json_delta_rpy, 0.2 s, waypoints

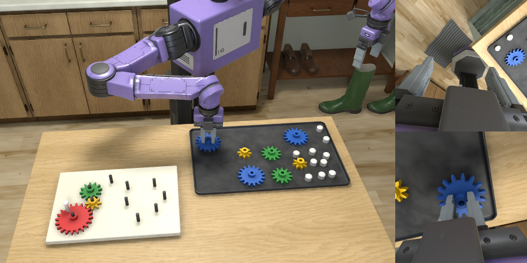R 336 -306 917, 1 0 -100, -69 -72 0, 22. L 556 211 1125, 0 0 -100, 0 -100 0, 94. Base. Camera 1094 -1007 1912, -55 48 -68, 66 75 -1

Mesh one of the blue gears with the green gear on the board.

{"right": {"position": {"x": -5.3, "y": -23.2, "z": 50.9}, "rotation": {"roll": 0.3, "pitch": 0.4, "yaw": 1.5}, "grip": 0.00}, "left": {"position": {"x": -0.3, "y": 0.0, "z": 0.2}}}
